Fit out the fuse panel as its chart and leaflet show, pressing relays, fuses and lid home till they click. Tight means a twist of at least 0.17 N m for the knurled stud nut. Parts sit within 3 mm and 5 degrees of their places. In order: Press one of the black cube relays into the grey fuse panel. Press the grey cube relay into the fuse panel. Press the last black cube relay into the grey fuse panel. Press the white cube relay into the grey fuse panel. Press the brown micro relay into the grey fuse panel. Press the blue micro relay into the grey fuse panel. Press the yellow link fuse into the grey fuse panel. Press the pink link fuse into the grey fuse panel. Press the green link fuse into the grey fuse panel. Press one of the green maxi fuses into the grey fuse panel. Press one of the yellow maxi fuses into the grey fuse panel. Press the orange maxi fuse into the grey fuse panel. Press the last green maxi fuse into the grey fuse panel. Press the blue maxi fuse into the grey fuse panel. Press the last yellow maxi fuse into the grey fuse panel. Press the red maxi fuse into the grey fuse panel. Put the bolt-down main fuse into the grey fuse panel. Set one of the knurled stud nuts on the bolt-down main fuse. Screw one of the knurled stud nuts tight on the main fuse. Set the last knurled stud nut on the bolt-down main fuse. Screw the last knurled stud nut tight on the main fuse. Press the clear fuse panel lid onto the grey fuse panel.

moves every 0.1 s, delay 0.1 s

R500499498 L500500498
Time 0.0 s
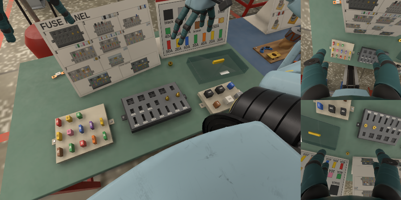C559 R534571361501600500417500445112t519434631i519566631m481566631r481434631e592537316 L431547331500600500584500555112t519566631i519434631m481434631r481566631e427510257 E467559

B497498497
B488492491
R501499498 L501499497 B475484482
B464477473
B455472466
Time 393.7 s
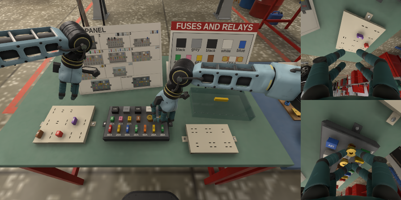C552 R505620323470595497513500401016t518485630i519517631m481507627r481497627e591552295 L419597335453587483535500406025t519520631i519479631m481479631r481520631e396536287 E500552

R503499506500572502500
R505499506500572502500i501460474m500473481
R506499505500573501500i501459473m500472480r500527480
R506499504500569501500e485494508
R505499502500551500500e485496508
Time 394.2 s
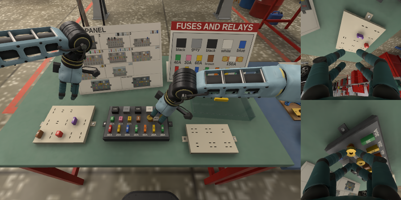C552 R507620326478595521431500428016t518485630i519517631m481507627r481497627e591549295 L419597335453587483535500406025t519520631i519479631m481479631r481520631e396536287 E500552

hold
R502500500501512500500
R501500499
hold
hold
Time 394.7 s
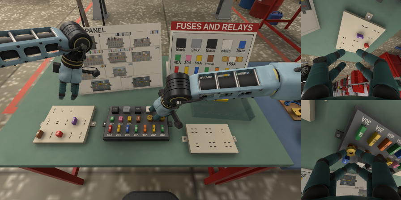C552 R508620326486595528410500456016t518484630i519517631m481507627r481497627e589549296 L419597335453587483535500406025t519520631i519479631m481479631r481520631e396536287 E500552

hold
Rt500514494i500477489m500485491r500515491
Rt500501500i500501500m500501500r500501500
Rt500498500i500502500m500502500r500498500
Rt500496500i500504500m500503500r500496500
Rt500493499i500507500m500509501r500487501
Rt500493500i500507500m500511502r500485503
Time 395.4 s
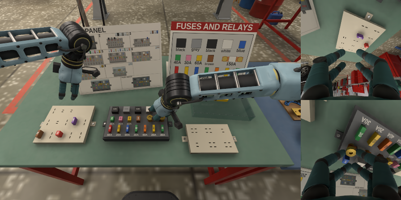C552 R508620326486595528410500456025t518479631i519521631m481511628r481492628e588549297 L419597335453587483535500406025t519520631i519479631m481479631r481520631e396536287 E500552

Rt501497500i500507500m500510502r500486503
Ri500501500m500507502r500491502
Rm500505501r500495501
Ri500498500m500503501r500497501
R499498498500488500500
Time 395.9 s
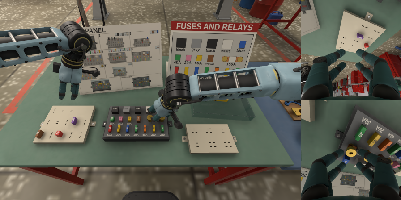C552 R508620326486595528410500456032t519476631i519525631m481522630r481478631e588549297 L419597335453587483535500406025t519520631i519479631m481479631r481520631e396536287 E500552

R497497497500467500500
R496497496500447500500r500499500
R496498494500435500500
R496499493500430500500
R497499492500428500500
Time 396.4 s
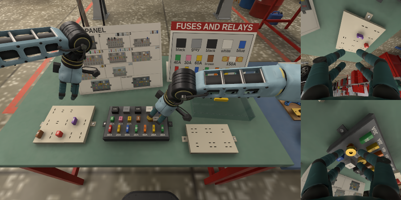C552 R506619325473595514455500411031t519476631i519524631m481523631r481477631e592550294 L419597335453587483535500406025t519520631i519479631m481479631r481520631e396536287 E500552

R498499492501427500500
R500499491500427501500e490508507
R501499491500427501500e484506510
R503499491500427501500
R504499492500427501500
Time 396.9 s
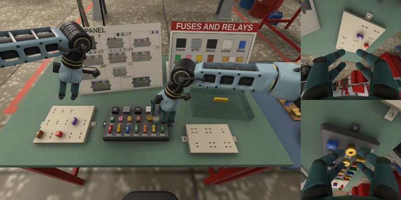C552 R506619321474595484551500414031t519476631i519524631m481523631r481476631e588553297 L419597335453587483535500406025t519520631i519479631m481479631r481520631e396536287 E500552

R505499493500427500500
R506499494500427500500
R507500495500427500500
R508500497500428500500
R509500499500428500500
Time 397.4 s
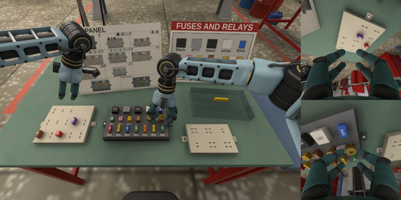C552 R509619319502595469600500506031t519476631i519524631m481523631r481476631e577554301 L419597335453587483535500406025t519520631i519479631m481479631r481520631e396536287 E500552

R509499500501428500500e475494507
R508499502501427500500e478493506
R507499503501427499500e481489504
R506499505500427499500
R505499506500428499500
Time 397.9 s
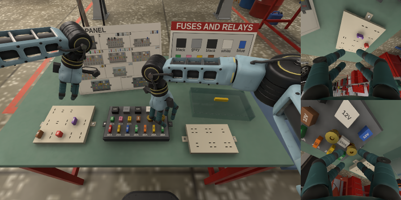C552 R512619320525595483557500582031t519476631i519524631m481523631r481476631e569551303 L419597335453587483535500406025t519520631i519479631m481479631r481520631e396536287 E500552

R504499507500428499500
R502499507500428500500
R501500507500427500500
R499500506500427500500
R498500506501428499500
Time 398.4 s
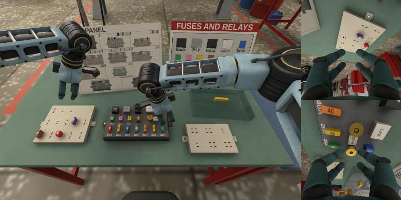C552 R513619324528595512462500593031t519476631i519524631m481523631r481476631e571548303 L419597335453587483535500406025t519520631i519479631m481479631r481520631e396536287 E500552

R496501505501428499500
R495500504501428499500
R495501503500439500500
R497500501500461500500
R499500500500481500500
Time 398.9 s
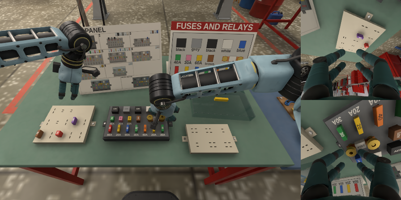C552 R511619326509595530404500529031t519476631i519524631m481523631r481476631e579545300 L419597335453587483535500406025t519520631i519479631m481479631r481520631e396536287 E500552

hold
hold
hold
Rt500505500i500495500m500495500r500506500
Rt500504500i500497499m500496499r500504499
Rt500511497i500482494m500482494r500518494
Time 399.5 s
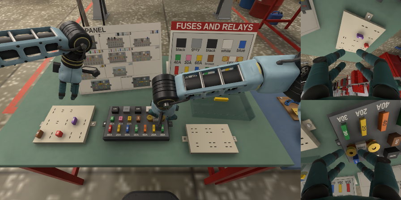C552 R511619327507595530403500524028t519479631i519522631m481521631r481479631e579545300 L419597335453587483535500406025t519520631i519479631m481479631r481520631e396536287 E500552

Rt500521491i500467484m500468484r500532484
Rt500527486i500460475m500461475r500539475
Rm500473481r500527481
R501499499500504500500t499526487i500461475m500474482r500526482
R503499498500522500500
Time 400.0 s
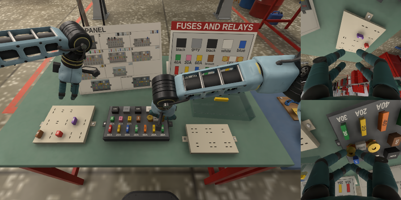C552 R511620326507595530403500524016t519484629i519517629m481505625r481495625e579545300 L419597335453587483535500406025t519520631i519479631m481479631r481520631e396536287 E500552

R505499496500543500500
R506499495500560500500t500525487
R506499494500569500500e476506507
R505499492500572500500
R504499491500572500500
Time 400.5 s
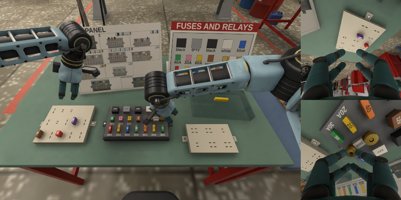C552 R513620325524595519437500578016t518485629i519517629m481505626r481495626e572547302 L419597335453587483535500406025t519520631i519479631m481479631r481520631e396536287 E500552

R503499491500572500500
R501499491500572500500
R499499491500573500500
R498499491500573500500
R497499492500572500500
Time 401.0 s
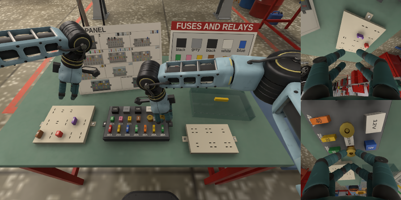C552 R513620321529595490532500595016t518485629i519517629m481505626r481495626e569552303 L419597335453587483535500406025t519520631i519479631m481479631r481520631e396536287 E500552

R495499493500572500500
R494499494500572500500e517504496
R493499495500572500500
R493499497500572501500
R492499499500573501500i499460474m500474481
